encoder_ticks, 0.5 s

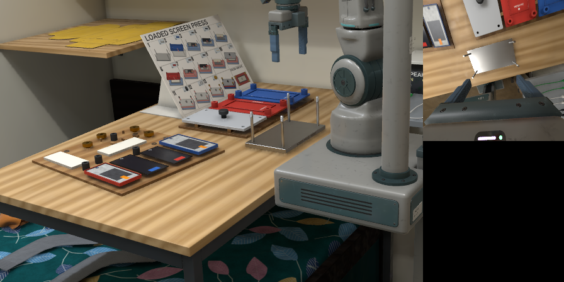R joints 19 1 -14 123 0 56 -23, 359 -193 1085, 0 0 -100, -17 -99 0, 103. Torso joints 541. Base. Camera -539 1342 1461, 58 -75 -33, -80 -59 -7
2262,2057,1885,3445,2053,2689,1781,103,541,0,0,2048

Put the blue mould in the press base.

2346,2305,1875,3225,2147,2655,1596,95,541,0,0,2048
